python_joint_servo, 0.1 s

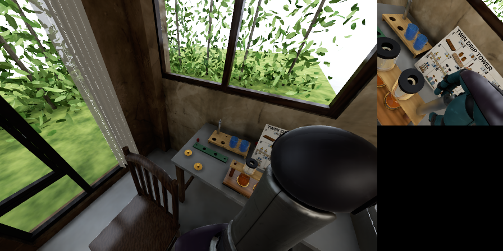R joints 43 8 -36 114 50 48 -87, 252 -360 1007, 0 0 -100, 93 -37 0, 33, tips 15 23 124, 24 71 125, 6 72 125, -10 41 60, -22 40 54. Torso joints 631. Base. Camera 26 140 1529, 78 -11 -62, -14 -99 0
arm.servo_j([0.750, 0.140, -0.627, 1.993, 0.869, 0.840, -1.517])
arm.gripper.move(0.033)
arm.move_thumb(0.015, 0.023, 0.124)
arm.move_index(0.024, 0.071, 0.125)
arm.move_middle(0.006, 0.072, 0.125)
arm.move_ring(-0.010, 0.041, 0.060)
arm.move_little(-0.022, 0.040, 0.054)
torso.move(0.631)
base.move(0.000, 0.000, 0.000)

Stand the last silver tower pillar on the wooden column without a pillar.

arm.servo_j([0.709, 0.042, -0.635, 1.885, 0.692, 0.939, -1.298])
arm.move_index(0.023, 0.070, 0.125)
arm.move_middle(0.006, 0.070, 0.126)
arm.move_ring(-0.010, 0.041, 0.062)
arm.move_little(-0.022, 0.040, 0.057)
